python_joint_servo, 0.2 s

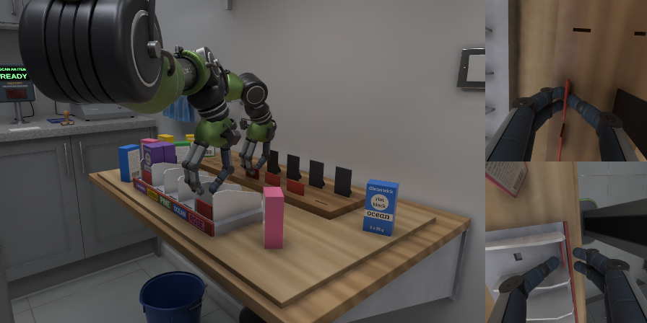R joints -44 -15 108 -19 -75 -134, 303 -27 103, -24 0 -97, -97 2 24, 20, tips 0 -19 144, 12 18 147, -12 18 146. L joints -15 14 68 -18 -54 -160, 567 134 60, -14 14 -98, 99 2 -14, 2, tips 0 10 146, 12 -9 147, -12 -9 147. Torso joints 837. Base. Camera -72 -621 338, 60 76 -25, 78 -62 0
right.servo_j([-0.760, -0.255, 1.879, -0.330, -1.312, -2.330])
right.gripper.move(0.020)
right.move_thumb(0.000, -0.019, 0.144)
right.move_index(0.012, 0.018, 0.147)
right.move_middle(-0.012, 0.018, 0.146)
left.servo_j([-0.260, 0.250, 1.180, -0.316, -0.935, -2.794])
left.gripper.move(0.002)
left.move_thumb(0.000, 0.010, 0.146)
left.move_index(0.012, -0.009, 0.147)
left.move_middle(-0.012, -0.009, 0.147)
torso.move(0.837)
base.move(0.000, 0.000, 0.000)

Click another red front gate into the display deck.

right.servo_j([-0.672, -0.208, 1.915, -0.326, -1.384, -2.405])
right.gripper.move(0.023)
right.move_thumb(0.000, -0.020, 0.146)
right.move_index(0.012, 0.019, 0.147)
right.move_middle(-0.012, 0.019, 0.147)
left.servo_j([-0.260, 0.249, 1.185, -0.315, -0.940, -2.795])
left.gripper.move(0.000)
left.move_thumb(0.000, 0.003, 0.143)
left.move_index(0.012, -0.004, 0.145)
left.move_middle(-0.012, -0.003, 0.145)
